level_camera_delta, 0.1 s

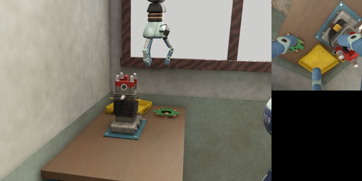R 76 127 963, 1 100 1, -99 1 14, 77, tips 0 -45 146, 40 23 146, -41 24 147. Base. Camera 411, 0 25 97, 100 -1 0

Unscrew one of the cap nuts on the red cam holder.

R487501495500543500481t500511500i490494500m510494500
